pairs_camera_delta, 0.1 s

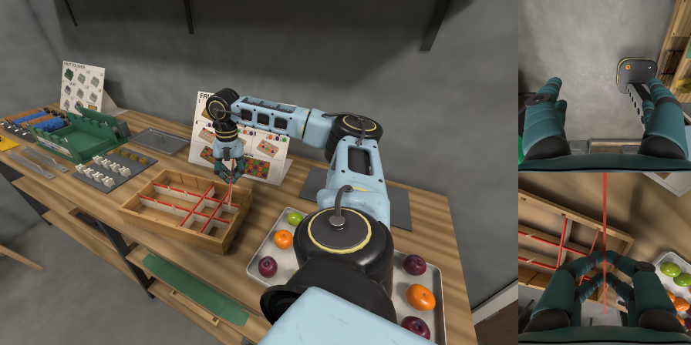R -85 11 668, 0 79 61, 100 -2 3, 0, tips 18 -6 130, 19 6 131, -19 6 131, -19 -7 130. L -417 391 -79, 0 79 61, 46 -54 70, 112, tips 19 66 131, 19 -66 131, -19 -66 131, -19 66 131. Base. Head -62 38. Camera 557, 0 -79 -61

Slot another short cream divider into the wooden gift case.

R: position x=-76 y=+4 z=-4 rotation rx=+0.4 ry=+9.1 rz=+7.0 thumb thumb_x=+0 thumb_y=+22 thumb_z=-13 index index_x=+0 index_y=-31 index_z=-23 middle middle_x=+0 middle_y=-31 middle_z=-22 ring ring_x=+0 ring_y=+30 ring_z=-21 | L: position x=+0 y=+0 z=+0 rotation rx=+0.1 ry=+0.0 rz=+0.0 | base forward=+0 left=+0 turn_left=+0.0 | head pan=+0.1 tilt=+0.0
